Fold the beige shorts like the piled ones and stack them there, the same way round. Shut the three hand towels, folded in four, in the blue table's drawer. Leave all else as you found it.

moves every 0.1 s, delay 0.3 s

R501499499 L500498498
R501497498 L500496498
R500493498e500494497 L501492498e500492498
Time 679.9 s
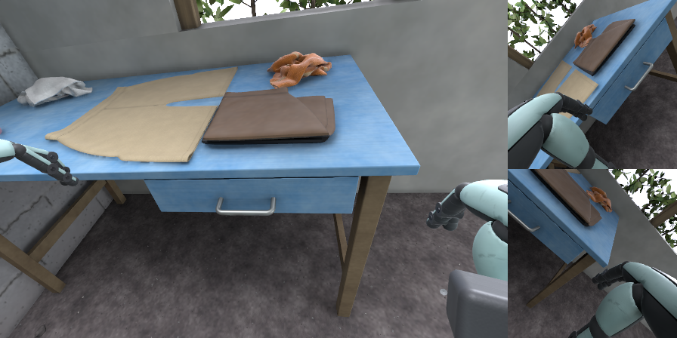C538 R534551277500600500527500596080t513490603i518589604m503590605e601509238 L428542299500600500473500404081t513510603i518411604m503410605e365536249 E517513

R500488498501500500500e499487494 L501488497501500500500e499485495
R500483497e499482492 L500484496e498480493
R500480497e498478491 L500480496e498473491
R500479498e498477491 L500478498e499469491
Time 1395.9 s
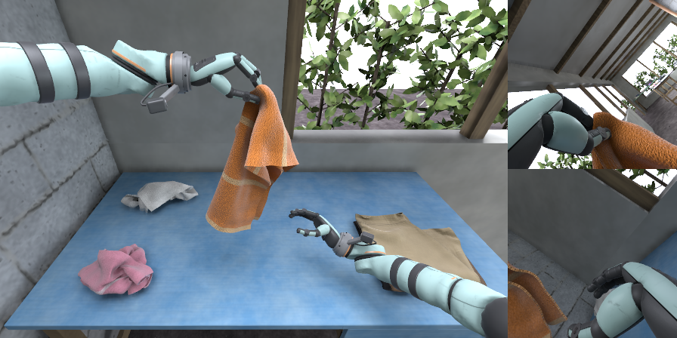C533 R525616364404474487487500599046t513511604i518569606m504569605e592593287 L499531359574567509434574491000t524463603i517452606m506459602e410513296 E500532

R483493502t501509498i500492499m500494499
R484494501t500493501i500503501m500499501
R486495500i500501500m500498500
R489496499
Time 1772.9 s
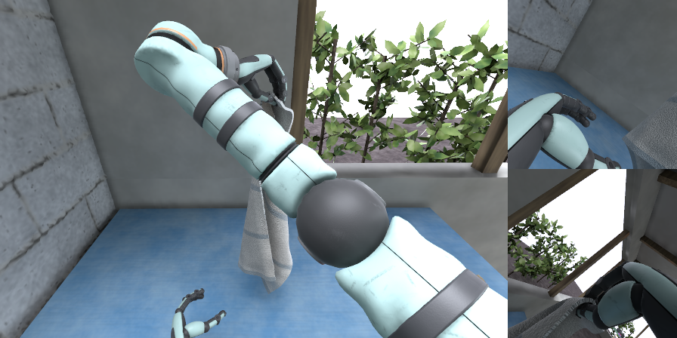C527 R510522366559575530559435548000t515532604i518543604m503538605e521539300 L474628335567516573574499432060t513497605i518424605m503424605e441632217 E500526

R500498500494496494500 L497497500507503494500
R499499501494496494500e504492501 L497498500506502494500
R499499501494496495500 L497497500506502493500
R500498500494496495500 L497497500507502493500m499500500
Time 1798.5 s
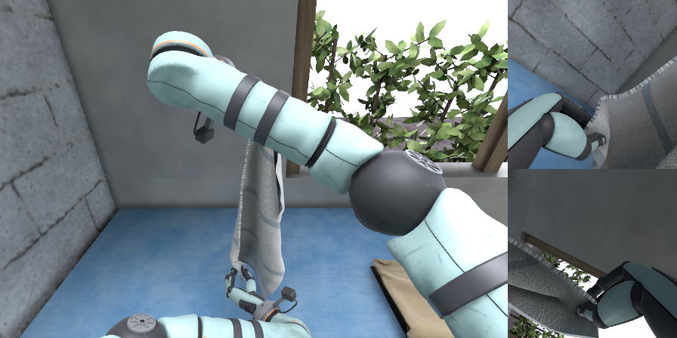C527 R506524369587537533469488594000t516533604i518544605m503538605e537535304 L489626356496502600600499504000t515463602i518456605m508453604e452596296 E500526

R503502492502499505500e510505503 L486496490505503501500e479517489
R504501492503499505500 L487496490505502501500e481515488
R504501492503499505500 L487496490505502500500e482514488
R505502493502499505500 L487496491505503500500e482513489
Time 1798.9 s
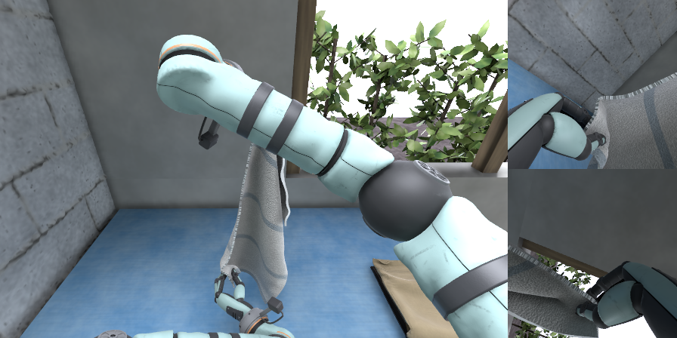C527 R507526367583542536468483593000t516533604i518544605m503538605e542538306 L483625352500496600600499500000t515463602i518456605m508454604e442604292 E500526

R505502493502498505500 L487496491505503501500e482511489
R504502493502498505500 L487496491505502501500e484510488
R504502492502499505500 L488497491505502500500e484509488
R504502492502499505500 L488497492505503500500e485508489
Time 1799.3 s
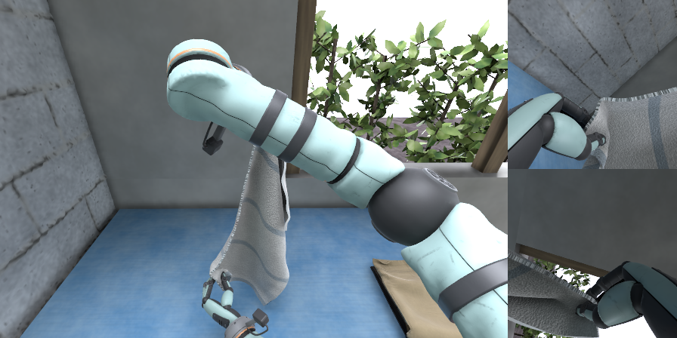C527 R509527365579547539468477592000t516533604i518544605m503538605e544541307 L478624349504490599600499496000t515463602i518456605m508454604e435609288 E500526

R503501494502499504500 L491497493e488506491
R503500496 L494497495502501501500e493503494
R502499498501500501500 L497498498e497501497
L499499499501500500500
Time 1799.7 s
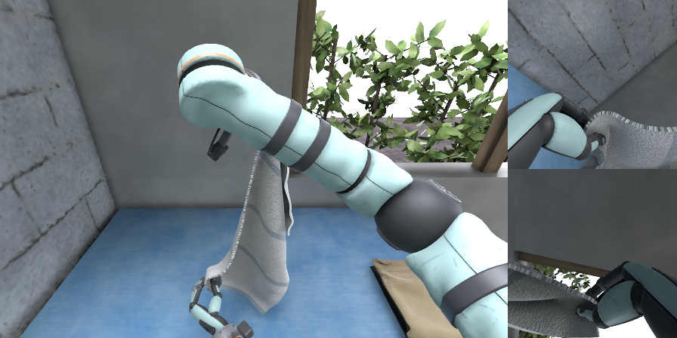C527 R510529362574551543467471590000t516533604i518544605m503538605e548546308 L472622346508484598600499492000t514463602i518456605m508454604e426614282 E500526

hold
R500499498
hold
hold
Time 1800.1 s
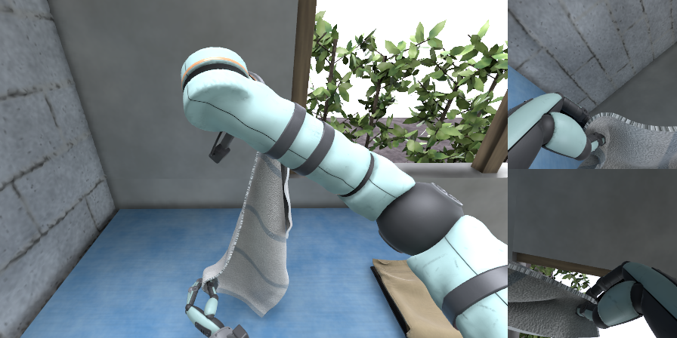C527 R510529362574552544468470590000t516533604i518544605m503538605e549547308 L471623345508482598600500492000t514463602i518456605m508454604e425614280 E500526

L501498499
R500498498
L501499499
hold
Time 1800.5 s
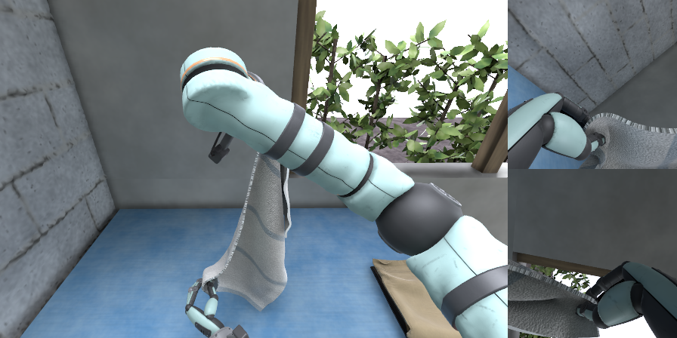C527 R510529362574552544468470590000t516533604i517544605m503538605e549547308 L471622345508482598600500492000t514463602i518456605m508454604e425614281 E500526

hold
hold
hold
hold
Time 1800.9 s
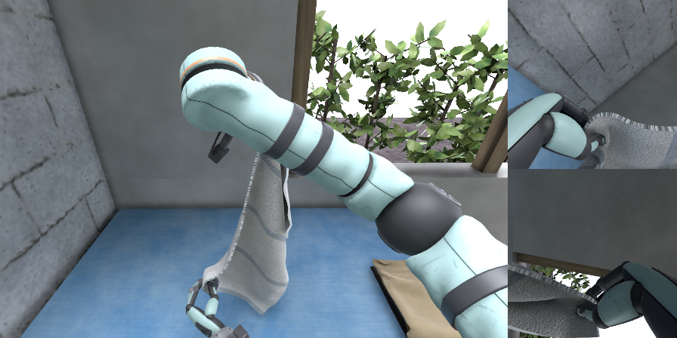C527 R510529362574552544468470590000t516533604i518544605m503538605e549547308 L471623345508482598600500492000t514463602i518456605m508454604e425615280 E500526

hold
hold
hold
hold
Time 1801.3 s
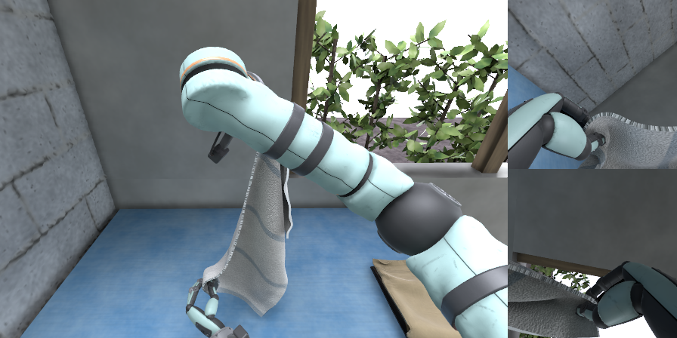C527 R510529362574552544468470590000t516533604i518544605m503538605e549547308 L471623345508482598600500492000t514463602i518456605m508454604e425615280 E500526

hold
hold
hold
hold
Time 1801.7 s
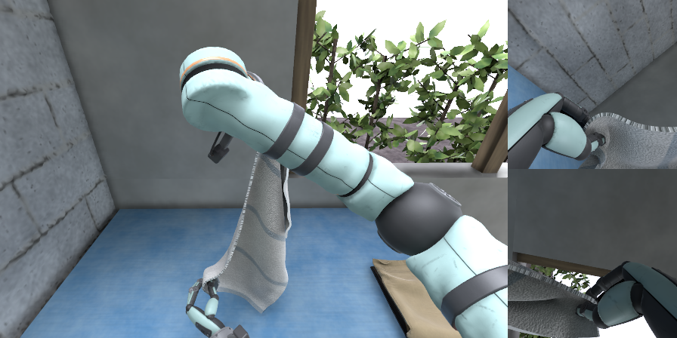C527 R510529362574552544468470590000t516533604i518544605m503538605e549547308 L471623345508482598600500492000t514463602i518456605m508454604e425615280 E500526

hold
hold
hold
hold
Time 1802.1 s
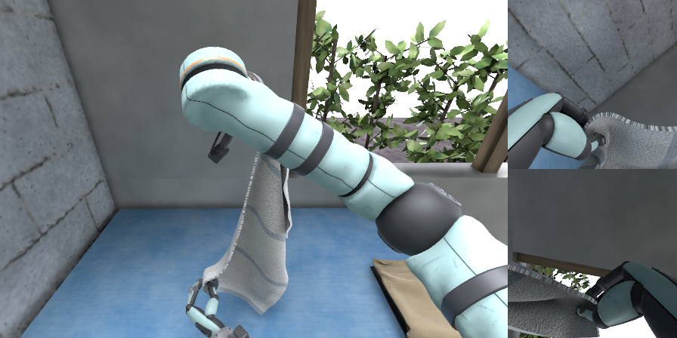C527 R510529362574552544468470590000t516533604i518544605m503538605e549547308 L471623345508482598600500492000t514463602i518456605m508454604e425615280 E500526

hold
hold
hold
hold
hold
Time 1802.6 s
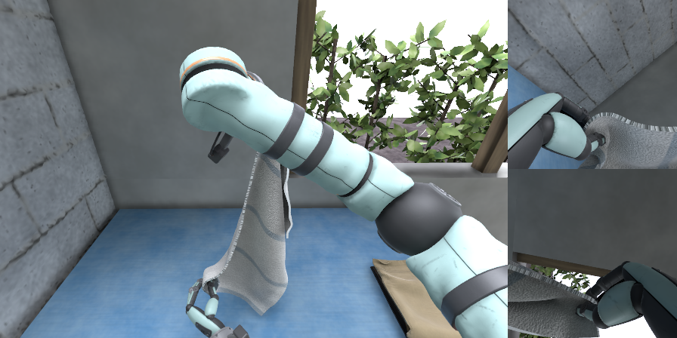C527 R510529362574552544468470590000t516533604i518544605m503538605e549547308 L471623345508482598600500492000t514463602i518456605m508454604e425615280 E500526

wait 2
L501498499e502508491
Le505518477
Le508522469
Le512522466
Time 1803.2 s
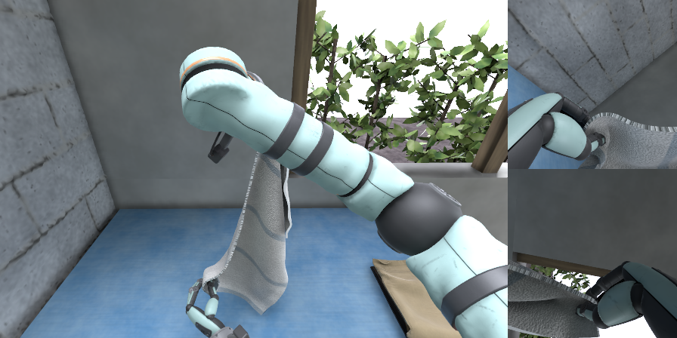C527 R510529362574552544468470590000t516533604i518544605m503538605e549547308 L471622346508482598600500492000t514463602i518456605m508454604e426616279 E500526

Le516520465
Le519518465
Le522515466
Le517509477
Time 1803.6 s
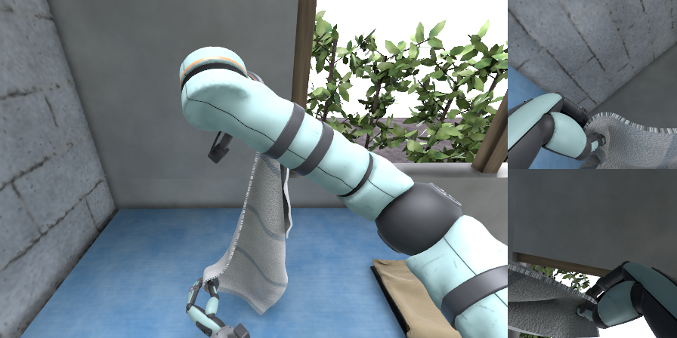C527 R510529362574552544468470590000t516533604i518544605m503538605e549547308 L472622346508483598600500492000t514463602i518456605m508454604e431626264 E500526

hold
hold
hold
hold
